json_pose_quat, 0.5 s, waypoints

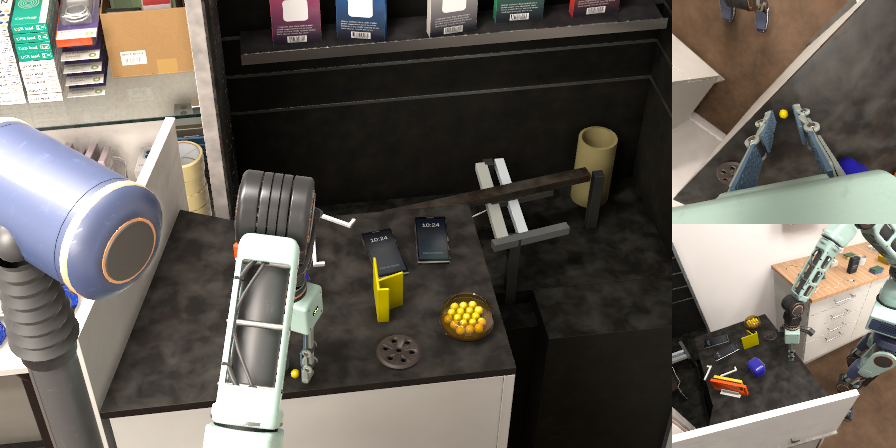R 362 387 26, 1 -1 -100, -50 87 -1, 33. Camera -272 -669 1463, 42 61 -67, 80 -59 -3
{"arm": {"position": [0.362, 0.387, 0.026], "rotation": [0.002, -0.257, 0.966, -0.004], "gripper": 0.033}}

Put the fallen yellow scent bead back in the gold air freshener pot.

{"arm": {"position": [0.362, 0.387, 0.020], "rotation": [0.003, -0.253, 0.967, -0.003], "gripper": 0.011}}
